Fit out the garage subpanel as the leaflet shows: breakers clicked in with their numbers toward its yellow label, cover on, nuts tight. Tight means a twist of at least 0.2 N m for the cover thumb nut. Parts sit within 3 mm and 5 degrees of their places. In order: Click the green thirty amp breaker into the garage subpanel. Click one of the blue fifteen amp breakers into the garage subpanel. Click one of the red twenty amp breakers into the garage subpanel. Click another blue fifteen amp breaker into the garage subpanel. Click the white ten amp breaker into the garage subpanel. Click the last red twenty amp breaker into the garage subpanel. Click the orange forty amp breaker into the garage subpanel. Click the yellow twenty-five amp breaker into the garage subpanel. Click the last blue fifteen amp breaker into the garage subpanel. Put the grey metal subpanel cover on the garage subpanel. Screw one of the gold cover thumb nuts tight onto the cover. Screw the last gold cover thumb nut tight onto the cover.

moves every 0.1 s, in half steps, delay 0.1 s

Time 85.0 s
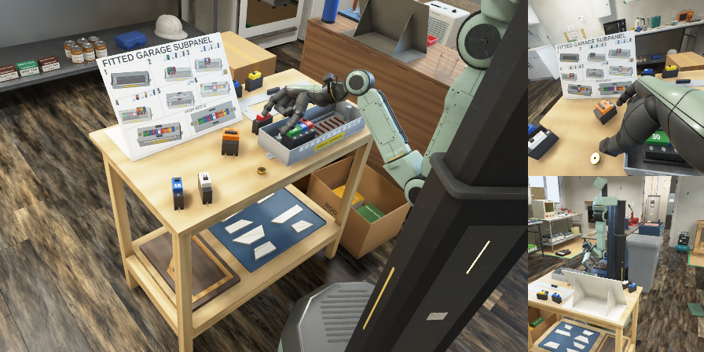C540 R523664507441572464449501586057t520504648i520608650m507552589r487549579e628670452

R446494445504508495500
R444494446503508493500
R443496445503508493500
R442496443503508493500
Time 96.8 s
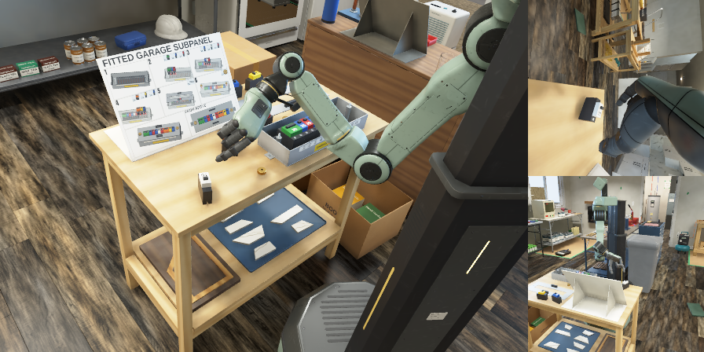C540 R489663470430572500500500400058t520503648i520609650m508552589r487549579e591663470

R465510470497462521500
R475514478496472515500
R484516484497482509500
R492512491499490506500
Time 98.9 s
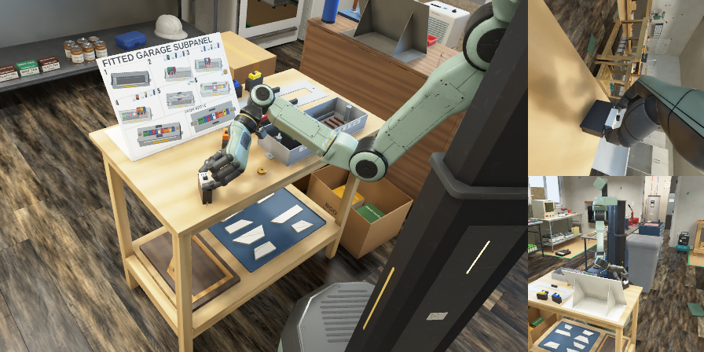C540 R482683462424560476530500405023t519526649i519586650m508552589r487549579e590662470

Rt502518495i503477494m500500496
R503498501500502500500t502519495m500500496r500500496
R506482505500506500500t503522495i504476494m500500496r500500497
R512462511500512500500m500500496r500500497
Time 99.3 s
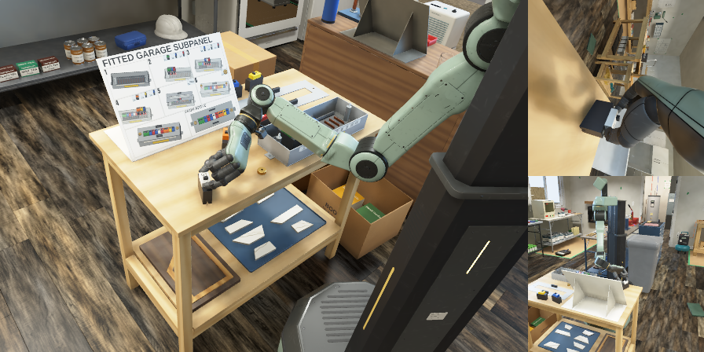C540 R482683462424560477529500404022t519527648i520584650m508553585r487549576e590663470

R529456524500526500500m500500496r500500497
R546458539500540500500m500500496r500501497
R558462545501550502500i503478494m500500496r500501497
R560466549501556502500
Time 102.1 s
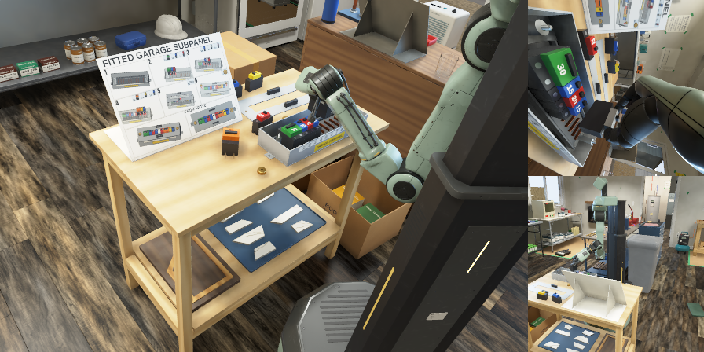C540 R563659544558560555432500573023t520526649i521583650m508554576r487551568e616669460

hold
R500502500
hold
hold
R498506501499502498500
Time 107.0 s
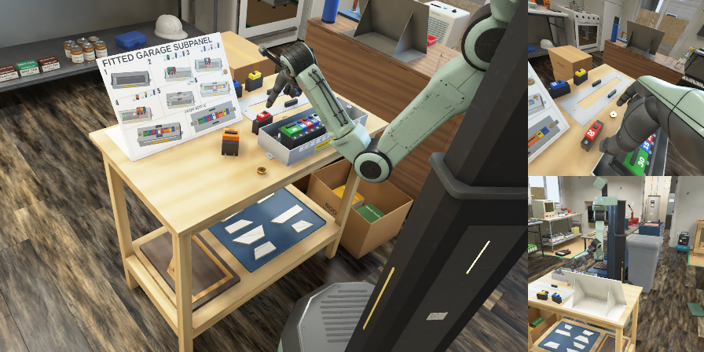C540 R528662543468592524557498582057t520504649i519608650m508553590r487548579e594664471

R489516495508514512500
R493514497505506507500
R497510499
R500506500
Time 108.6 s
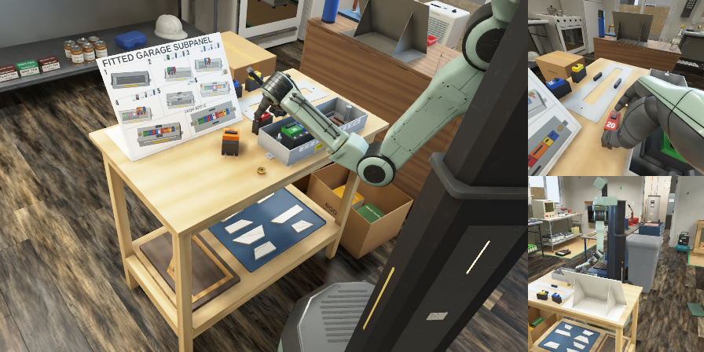C540 R520681547464587534568500574029t520523649i519591650m508553590r487548579e596665469

R498506501t500507500i500494500
R500502500t500501499i500496499
Rt501509498i502487497m500500497r500500498
Rt501518495i503479494m500499496r500500496
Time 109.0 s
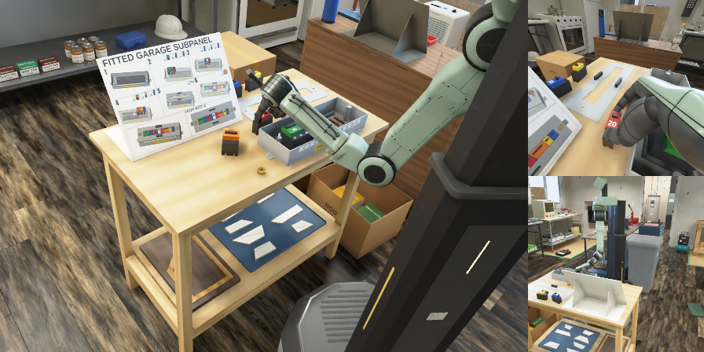C540 R520682547463587534568500574024t520526649i520585650m508553590r487548579e596665469

R500498500t502522495i503478494m500500496
R502480499500498500500t501523494i503477494m500500496r500500496
R506458501500494500500i503478494m500500496r500500497
R521436503500484500500m500500496r500500497
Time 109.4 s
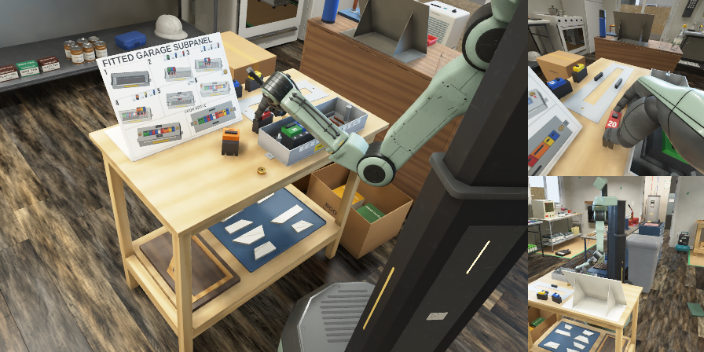C540 R520679547463587533567500575022t519527648i520584650m508552584r487548574e596665469

R538424506500472500500t502522495m500500496r500501497
R554430509500458500500
R564444509500448500500m500500496r500501497
R567460510501448502500
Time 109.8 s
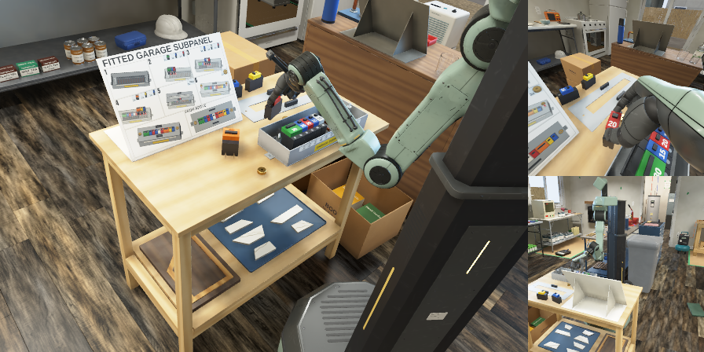C540 R531663548455587520540500591022t519527648i520584650m508552579r487550570e605667469

R564474509501450502500m500501498r500501498
R559482508500452500500
R555486506500456500500m500501499r500502499
R553488507500456500500
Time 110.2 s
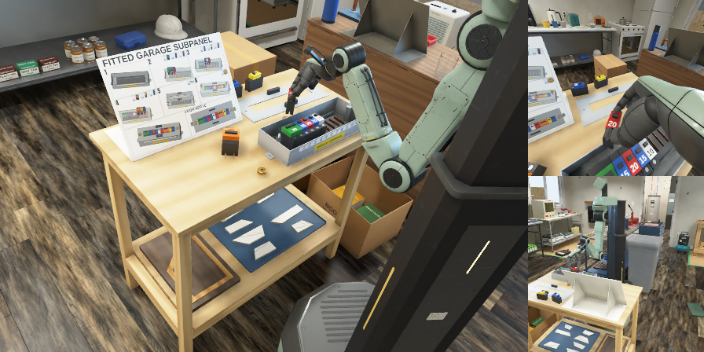C540 R544658549450587502504500600022t519527648i520584650m508553576r487551568e615669468

R553490507500456500500
R552492508500456500500
R554494509500454500500
R557496509500450500500
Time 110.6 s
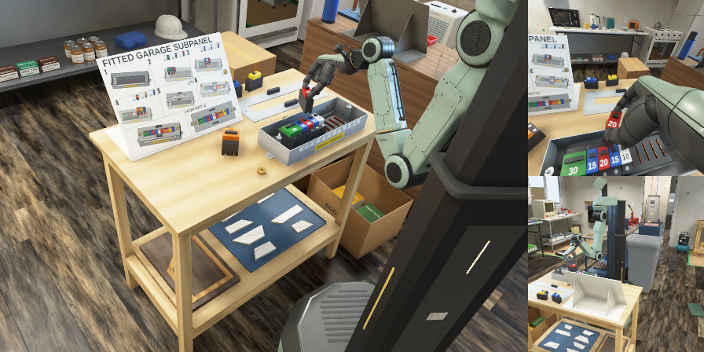C540 R554657550452587487474500597022t519527648i520584650m508554576r487552568e618669471

R554498509500452500500
R550500509500456500500
R541508506500464500500
R528514502500474500500
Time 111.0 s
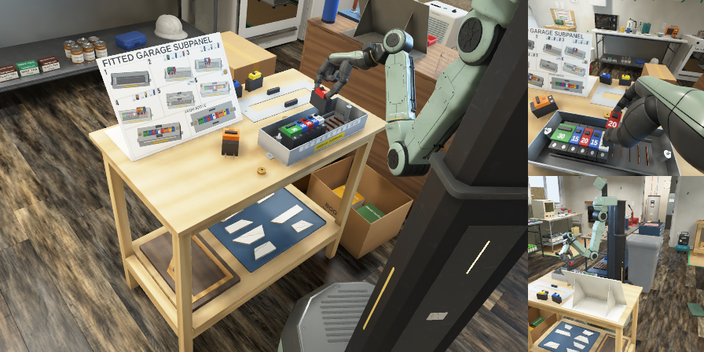C540 R566657551459587472442499582022t519527648i520584650m508554576r487552568e621667481

R516516501499484498500
R506514501
R503510501499498498500
hold
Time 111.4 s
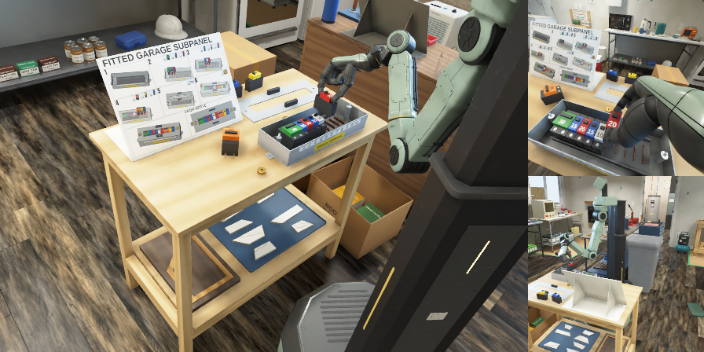C540 R570660551462587467434500575022t519527648i520584650m508554576r487552568e622666483

R500500500
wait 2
R501508497
R499516496498502501500
R499524496
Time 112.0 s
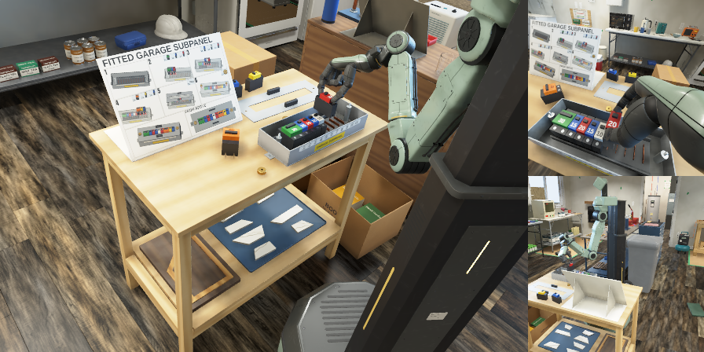C540 R570662551462587467434500575022t519527648i520584650m508554576r487552568e622667482

R499532498
R500538500
R500538500
R499538498
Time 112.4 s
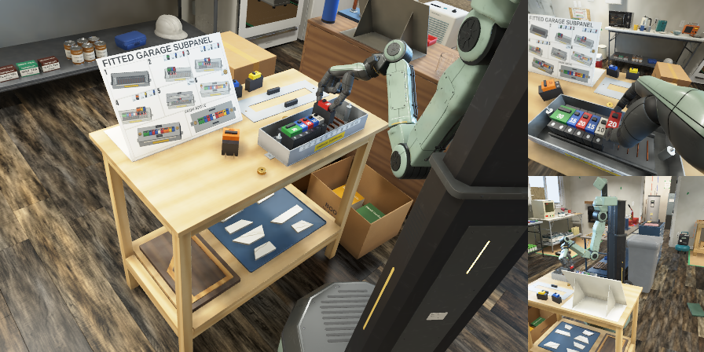C540 R569668551462586467435500576022t519527648i520584650m508554576r487552568e623667478

R498536497
R499532498
R499528498
R499524498
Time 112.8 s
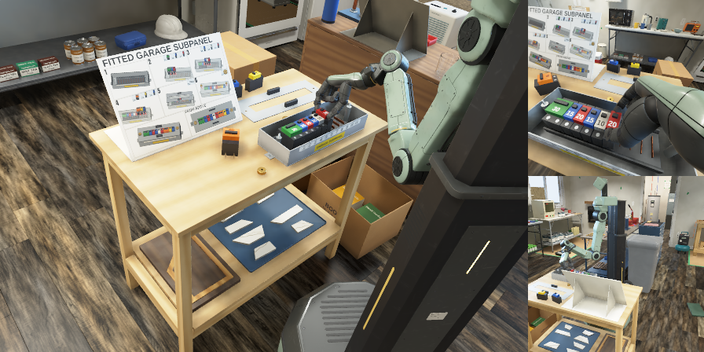C540 R569677550462586467434500576022t519527648i520584650m508554576r487552568e623668473

R501522497
R503524498503500501500
R501530497
R499530496
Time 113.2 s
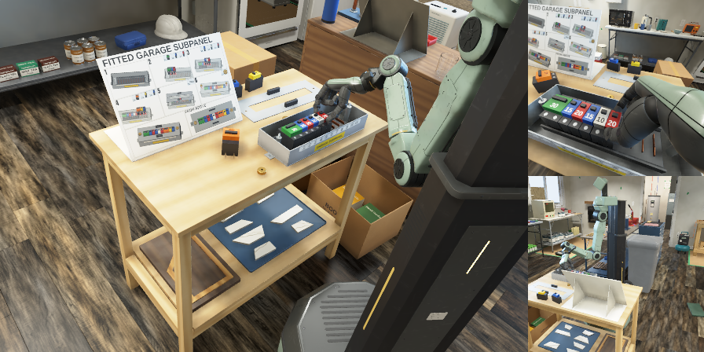C540 R569679550461586468434498575022t522527648i520584650m508554576r487552568e623668472

hold
hold
R498524497t499511498i501488498
R498518497t499500500i500500501
R496512498497502499500t500499500i500501500
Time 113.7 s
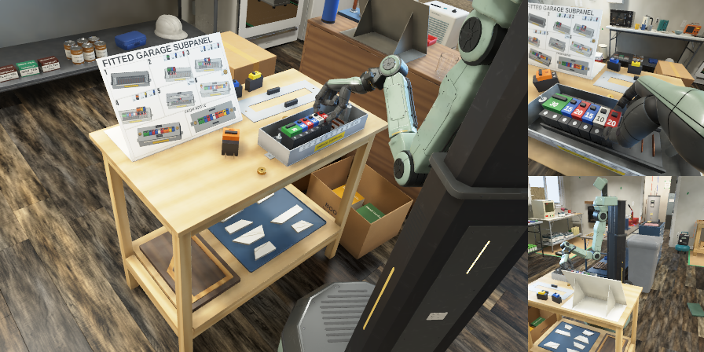C540 R570679550462587468434499575022t522527648i521585650m508554576r487552568e623669472

R496506498
R495492496499500498500t500499500i500501500
R492474496502496496500i499502500
R480456492508486494500t500495500i500505500m500500501r500500501
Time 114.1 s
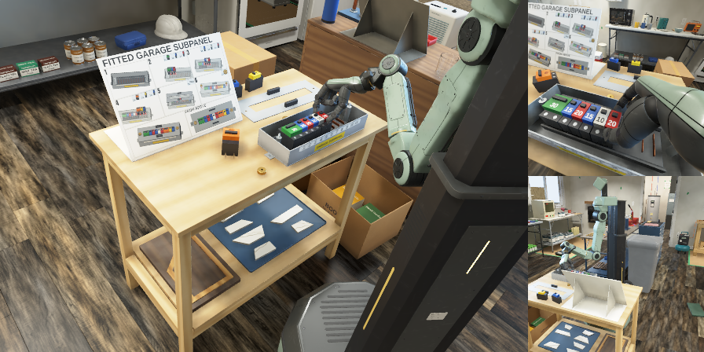C540 R569678550463587467434500575026t522525648i521587650m508554576r487552568e623668474

R465448488512474489500t499492500i500509500m500499506r500498505
R453458484517462486500t498489500i499511500m500500507r500497508
R442470479523454484500t498489500i499511500m500500507r500497508
R438478477527452486500t498489500i499511500m500500507r500499506
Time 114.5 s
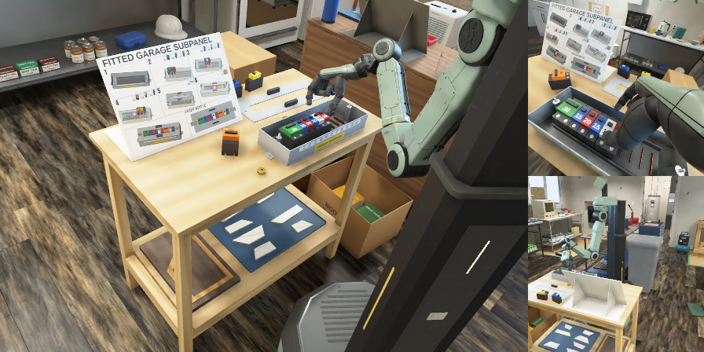C540 R561668547478593470418499558040t521516648i520597650m508553582r487549574e617666483

R440482476527452489500t499490500i500509500m500499506
R443486473528452491500r500500502
R445490472527452494500
R445492472529452497500i500501500
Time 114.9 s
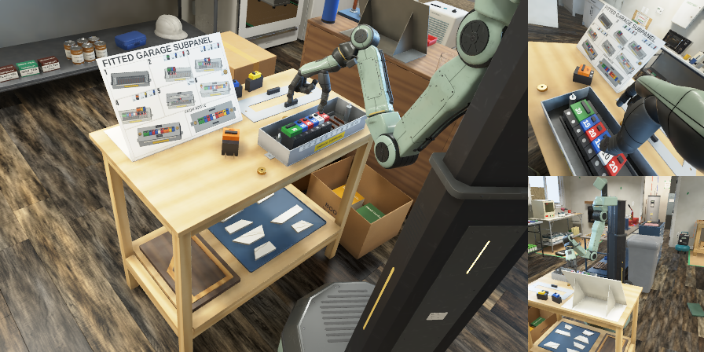C540 R550665543494599484404498528056t520505648i520607650m508552589r487549579e611664487

R445494472529450500500m500500501
R448496473528452502500
R450496473527452504500
R452496472528452505500
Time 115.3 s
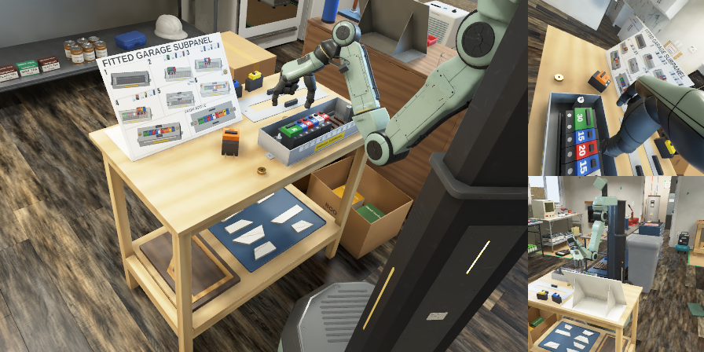C540 R538664538497600506401498490057t519504648i520608650m508552590r487548579e605663487

R452496472528452510500
R454498471526452514500
R455498473525452515500
R456500474523452516500
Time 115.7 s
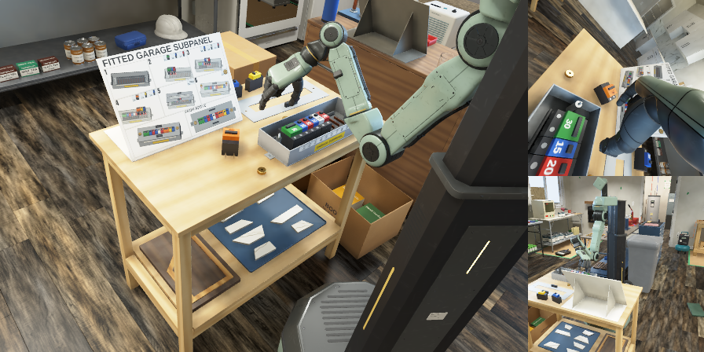C540 R527663532485596524412498453057t519504648i520608650m508552590r487548579e601662486

R457500476522452519500
R457500476519452521500
R457502476517450522500
R457502479517450525500
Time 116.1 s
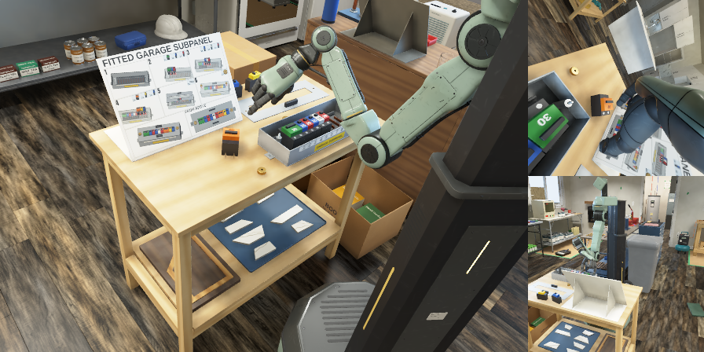C540 R514663526459586530439499421057t519504648i520608650m508552590r487548579e599662485

R456504482515452526500
R458506480511452527500
R459506482508452526500
R461508485507458524500
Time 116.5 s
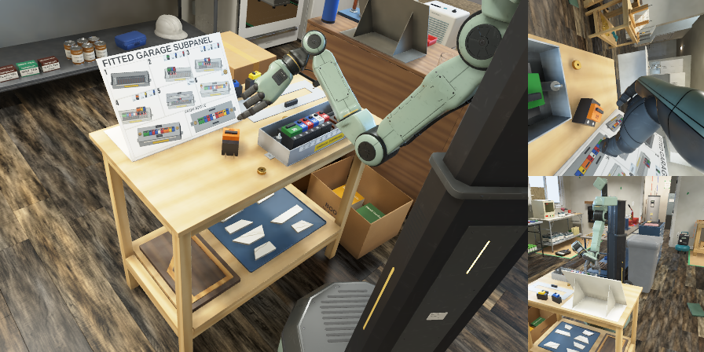C540 R503663521434573518473499404057t520504648i520608650m508552590r487548579e596660487

R468512488503464522500
R474514491501472516500
R484514494501482512500
R492514496500490507500
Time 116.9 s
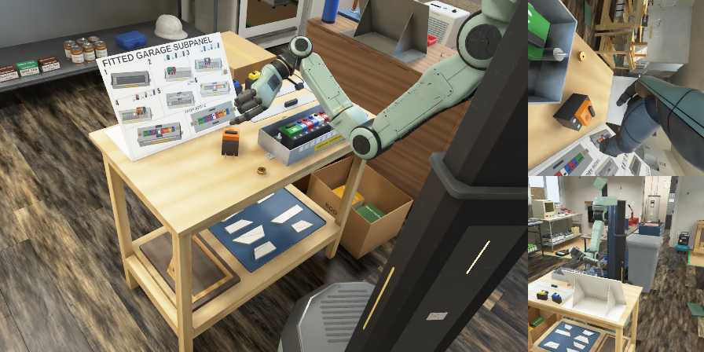C540 R496665518422562502497500400057t520504648i520608650m508552590r487548579e593658490

R497512499
hold
R500502500
hold
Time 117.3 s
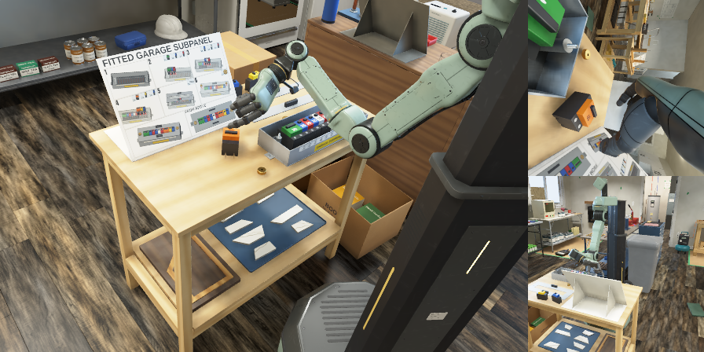C540 R495667517420560499501500400057t520504648i520608650m508552590r487548579e593658490

hold
R502520499t500503500i500498500
R502540499t500507500i500495500
R502548499t500510500i500492500
R503550501502500499500t500511500i500490500
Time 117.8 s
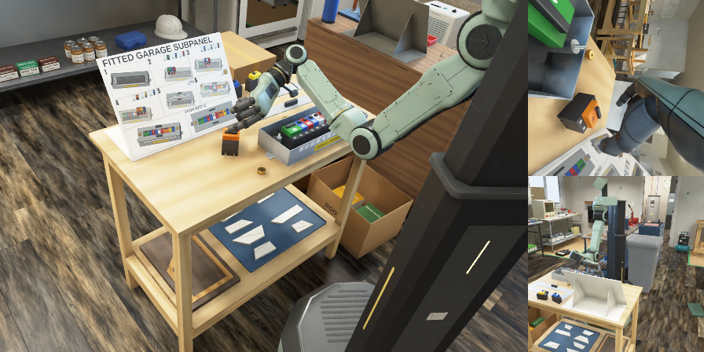C540 R495672517420560499501500400053t520507648i520606650m508552590r487548579e594659489

R503544501t500511500i500489500
R502532499t500511500i500489500
R502522499t500509500i500490500
R500512500t500509500i500490500
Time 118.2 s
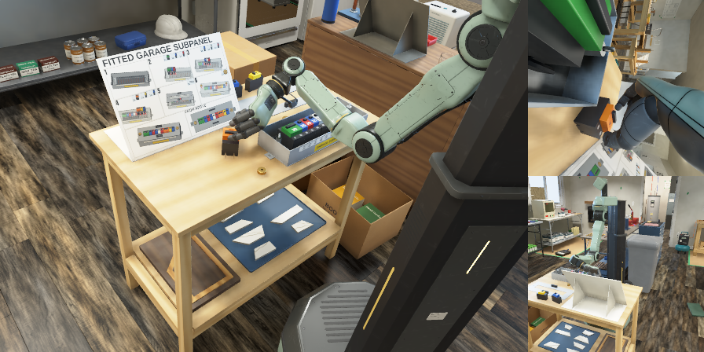C540 R496681517420560499501500400032t520521648i520592650m508552590r487548579e595660487

Rt500508500i500495500
R500502500t500497500i500499500
Rt501505499i501491498m500500498r500500499
Rt502514497i503482496m500499496r500500496
R500496500t502521495i504477494
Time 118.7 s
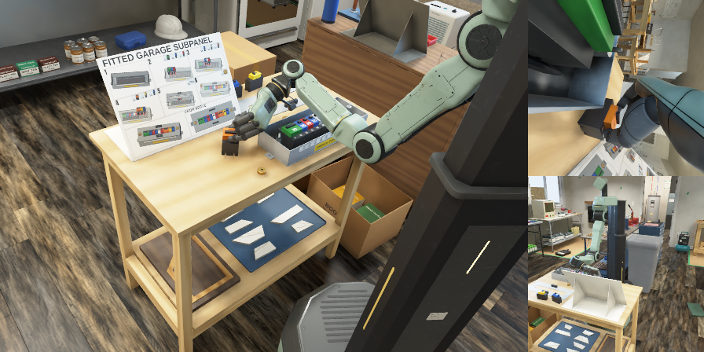C540 R496683517420560499501500400023t519526648i520585650m508552588r487548579e596660487

R504480502500504500500m500500496r500500496
R509460506500510500500t501523494i503478494m500500496r500500497
R521442513500522500500t501522495m500500496r500500497
R532434519500538500500m500500496r500501497
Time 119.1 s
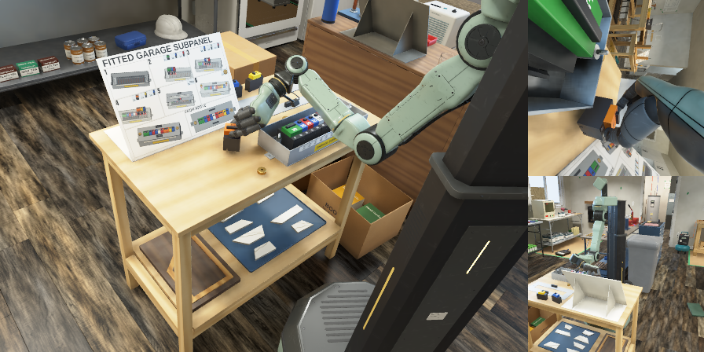C540 R497677518421561504495500400021t520527648i521584650m508552583r487548574e596661486

R545440523501548502500m500500496r500501497
R553448524499554503500
R556458525499556503500m500501497r500501497
R557466524501556502500
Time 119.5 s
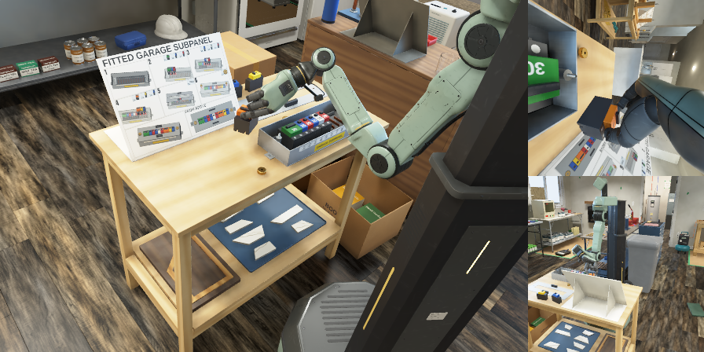C540 R508665525428561533458500409022t520527648i520584650m508552579r487549570e606666478

R560474524500558500500
R563480525500558500500m500501499r500502499
R562486523503556501500
R562490523503556501500
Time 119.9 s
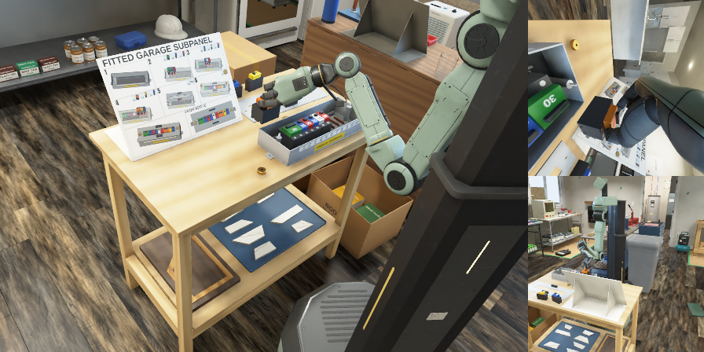C540 R522659532449561561423500436022t520527648i520584650m508553576r487551568e616669466

R563492525500558500500
R562494528500558500500
R562496528502558499500
R562498528502558499500
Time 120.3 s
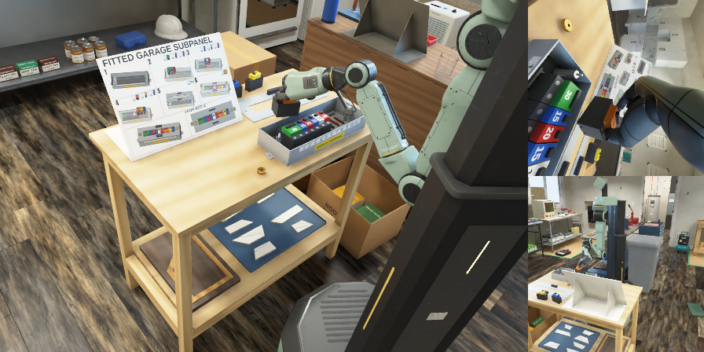C540 R538658538480561577403500474022t520527648i520584650m508554576r487552567e624670456

R561498529502556499500
R560498532502556499500
R560500532502558499500
R560500534501558497500
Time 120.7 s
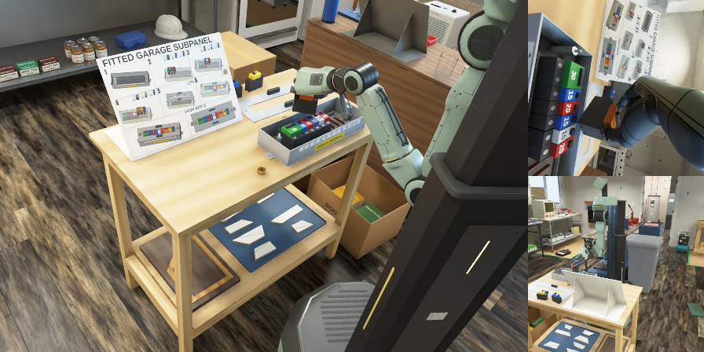C540 R553657545514561578402499518022t520527648i520584650m508554576r487552567e628670453

R560500534501558497500
R558500535501558497500
R553504532501552497500
R545506527501542497500
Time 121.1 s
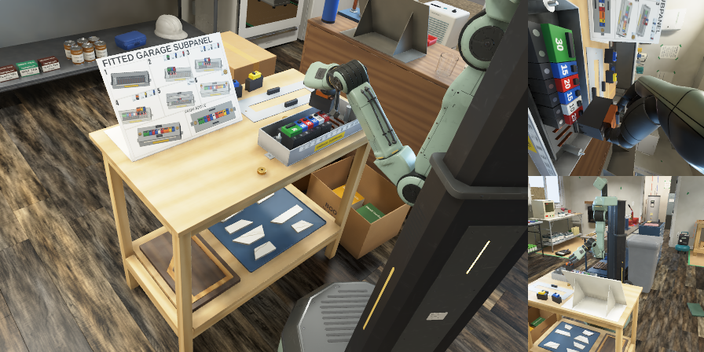C540 R569657553548561563421499561022t520527648i520584650m508554576r487552567e622670458

R534510521501532497500
R522514514501522497500
R512516507501512497500
R504512502499506498500
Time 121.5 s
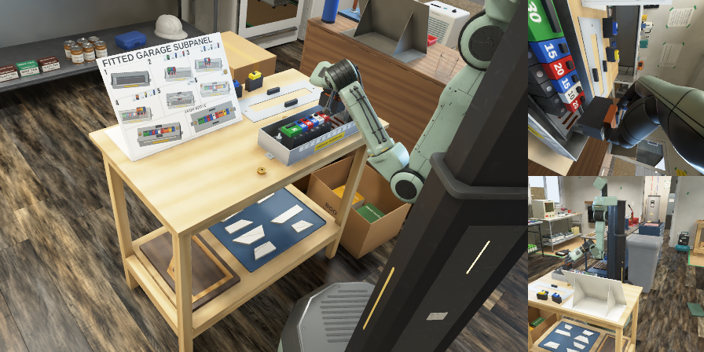C540 R575660556559560554433500574022t520527648i520584650m508554576r487552567e619670460

R500506500
R500502500
hold
hold
